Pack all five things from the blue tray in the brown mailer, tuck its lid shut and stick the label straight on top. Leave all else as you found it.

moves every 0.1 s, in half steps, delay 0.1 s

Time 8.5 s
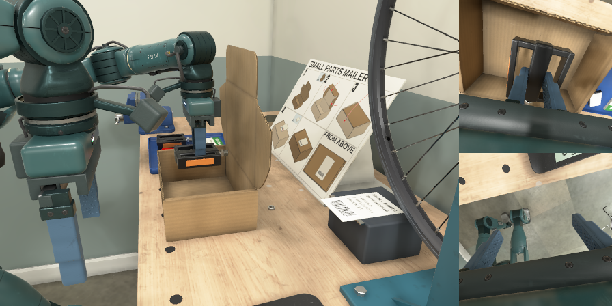C521 R463558328499600500525500403110e412497274 L488567414500600500476499597024e431525462

L516500464
hold
hold
L499498502
hold
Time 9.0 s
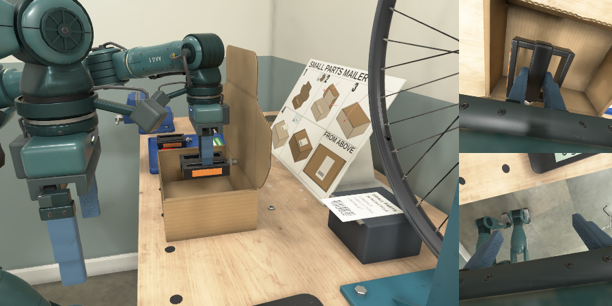C521 R463558328499600500525500403110e412497274 L491568405500600499477501597024e433525452

hold
L500524500
L502552501
L502580501
L502586501
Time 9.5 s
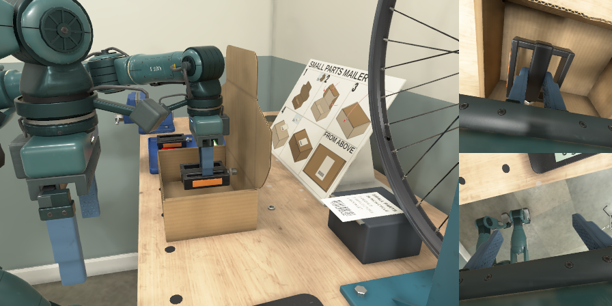C521 R463558328499600500525500403110e412497274 L491573405500600500477500597024e433528453

L498580499
L500560500
L500536500
L500518500501502498510
L500506500501502498508
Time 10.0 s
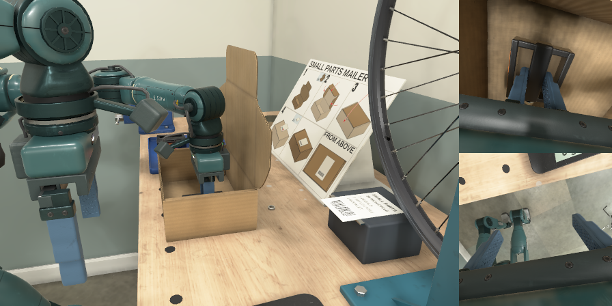C521 R463558328499600500525500403110e412497274 L491591405500600499477501597024e434537455

L500502500500500500500
hold
hold
hold
L500472500
L500442500
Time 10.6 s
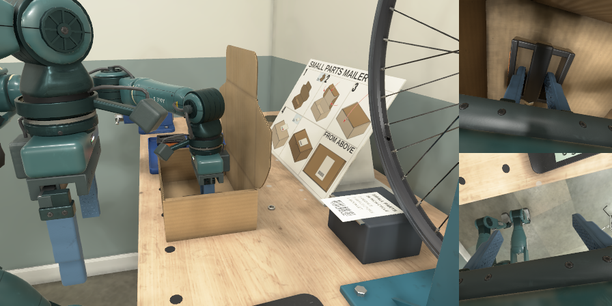C521 R463558328499600500525500403110e412497274 L491592405501600500477500597032e434538455

L499414502
L495404509
L487414536
L477436568
L471466592
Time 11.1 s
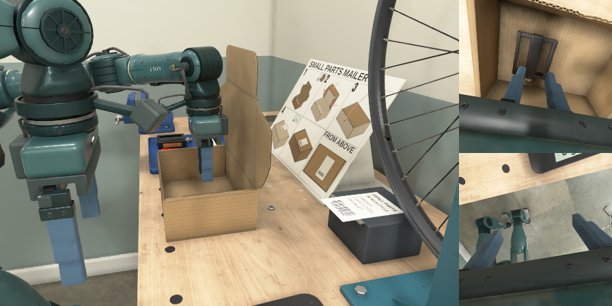C521 R463558328499600500525500403110e412497274 L490572408501600500477500597032e433527457

L468486602
L466496605
L466498605
L465498602
L465500602
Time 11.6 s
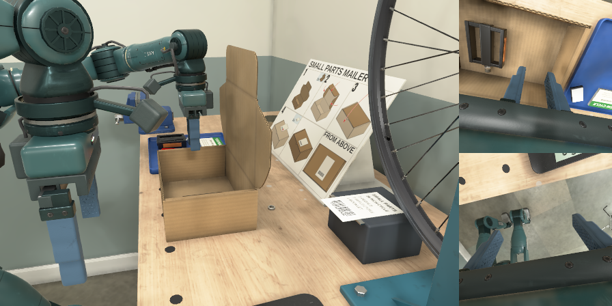C521 R463558328499600500525500403110e412497274 L482567435501600500477501597032e424526482

L466500605
L466502605e441500568
L466504605
L467506604
L467512604
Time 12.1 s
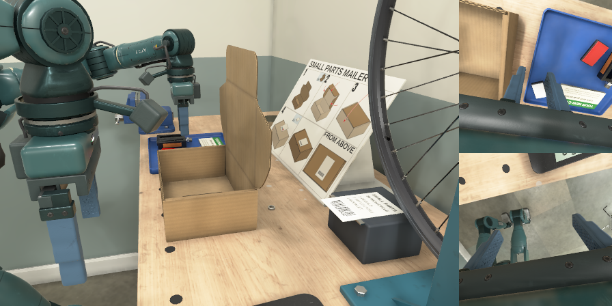C521 R463558328499600500525500403110e412497274 L473567462501600500477501597032e409527501

L467514604
L466516605
L467514604
L465516602
L467516601
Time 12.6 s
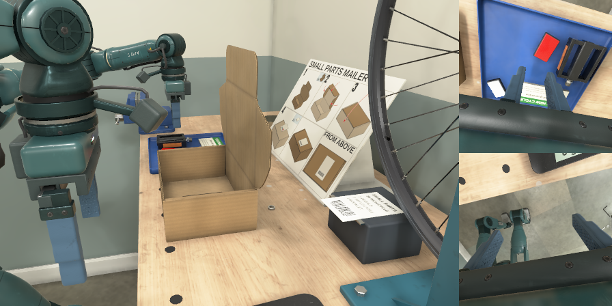C521 R463558328499600500525500403110e411497274 L465570487501600499477501597032e393531513

L471514589
L479510570
L488504539
hold
L500500500
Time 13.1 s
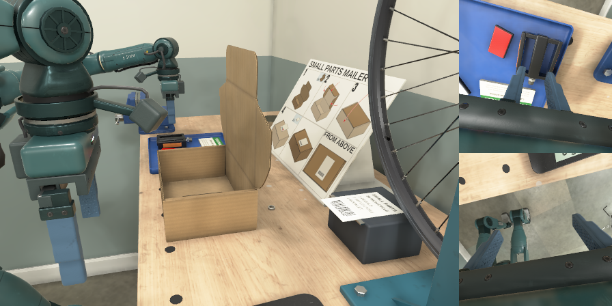C521 R463558328499600500525500403110e411497274 L457574510501600500477501597032e383534518

hold
L500504500
L500520500500498500500
L500538500
L500556503500498500500
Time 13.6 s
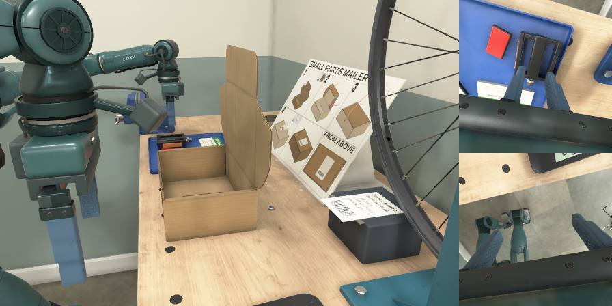C521 R463558328499600500525500403110e412497274 L457576510501600500477500597032e383534518

L500562503500498500500e496512502
L499558502
L500546500
L500530500
L500516500500500500468
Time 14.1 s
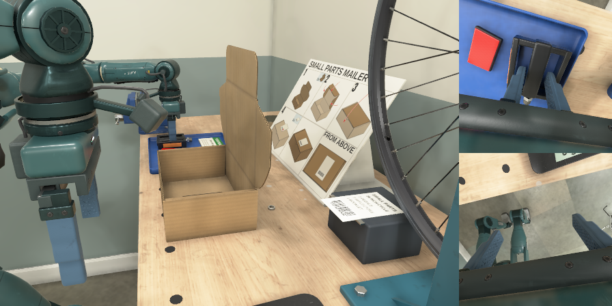C521 R463558328499600500525500403110e411497274 L457590510501600500476500597032e382538519

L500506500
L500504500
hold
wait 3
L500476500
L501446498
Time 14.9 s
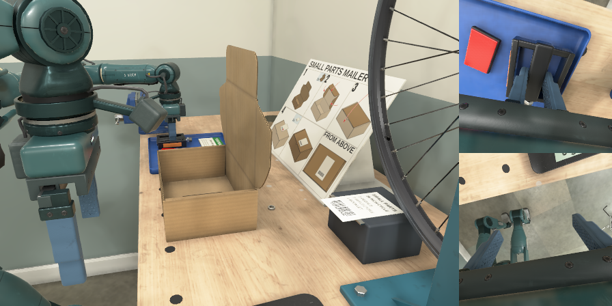C521 R463558328499600500525500403110e411497274 L457591510501600500476500597024e382539519

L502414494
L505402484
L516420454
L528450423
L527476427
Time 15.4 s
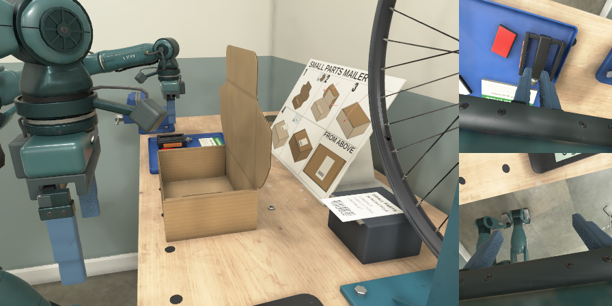C521 R463558328499600500525500403110e412497274 L459572506501600500475501597009e385533517

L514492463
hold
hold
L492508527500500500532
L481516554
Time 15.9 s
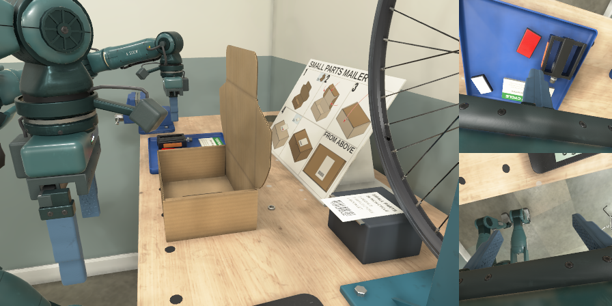C521 R463558328499600500525500403110e412497274 L462569497501600500476500597000e391531515

L475520567
L476520563
L488512539
L496504515
hold
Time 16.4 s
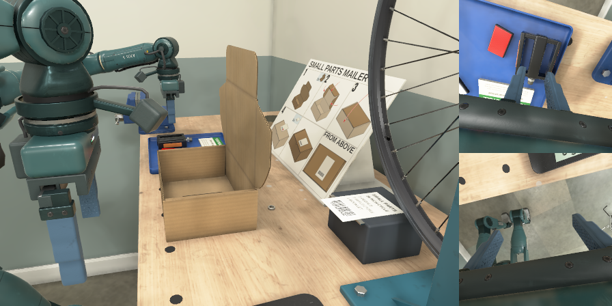C521 R463558328499600500525500403110e411497274 L457573510500600500475500597032e383534518

hold
L500520500
L500540500
L500558500
L501562498
